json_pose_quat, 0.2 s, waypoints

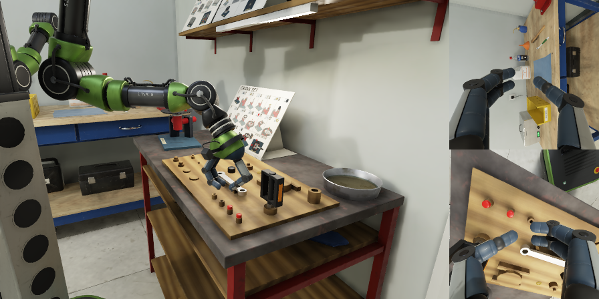R 111 -514 915, 0 1 -100, 27 96 1, 18, tips 0 -18 129, 12 17 131, -12 17 131. L 611 413 1241, 90 33 -30, -29 -10 -95, 30, tips 0 24 145, 12 -23 146, -12 -23 146. Base. Camera -504 -705 1223, 91 29 -30, 31 -95 1
{"right": {"position": [0.111, -0.514, 0.915], "rotation": [0.001, 0.134, 0.991, 0.005], "gripper": 0.018, "thumb": [0.000, -0.018, 0.129], "index": [0.012, 0.017, 0.131], "middle": [-0.012, 0.017, 0.131]}, "left": {"position": [0.611, 0.413, 1.241], "rotation": [0.484, -0.660, 0.465, -0.337], "gripper": 0.030, "thumb": [0.000, 0.024, 0.145], "index": [0.012, -0.023, 0.146], "middle": [-0.012, -0.023, 0.146]}, "base": [0.000, 0.000, 0.000]}

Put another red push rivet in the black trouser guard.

{"right": {"position": [0.090, -0.532, 0.900], "rotation": [0.001, 0.058, 0.998, 0.000]}, "left": {"position": [0.610, 0.413, 1.241]}}
